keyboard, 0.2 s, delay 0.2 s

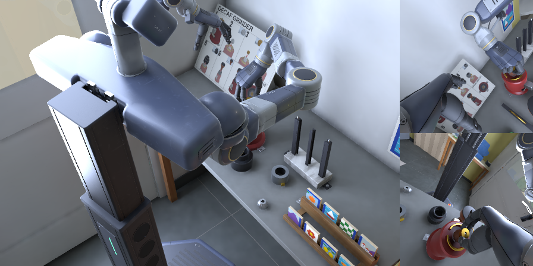R 90 1022 1128, 0 100 0, -90 0 -43, 17, tips 16 30 124, 24 61 125, 6 63 125, -10 42 56, -22 42 51. L -28 888 1280, 0 100 0, -97 0 -26, 96, tips 15 12 123, 21 -106 124, 4 -106 125, -13 -107 122, -28 -104 102. Base. Camera 1981, -6 72 69, 100 8 0

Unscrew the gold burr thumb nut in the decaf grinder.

R> s1 e9 z8 thumb 0 -3 0 index 0 3 0 middle 0 3 0
